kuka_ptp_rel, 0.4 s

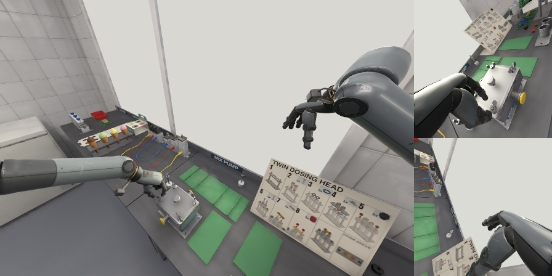R joints 43 77 -9 125 74 -96 48, 531 -276 482, 0 0 -100, 100 0 0, 96, tips 17 -13 122, 29 106 123, 6 107 125, -18 107 121. L joints 81 85 -102 114 120 -30 -44, 514 240 165, -1 1 -100, -41 91 1, 11, tips 17 -27 124, 25 -66 125, 6 -44 74, -13 -40 67. Torso joints 763. Base. Camera 139 3 718, 83 3 -55, 4 -100 0

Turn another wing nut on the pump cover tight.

R: PTP_REL {A1 -0.14, A2 0.07, A3 0.19, A4 0.12, A5 0.07, A6 -0.01, A7 0.03}
L: PTP_REL {A1 -3.11, A2 -1.91, A3 4.51, A4 -4.07, A5 5.89, A6 -6.26, A7 -11.94}
L: GRIP(11.6)
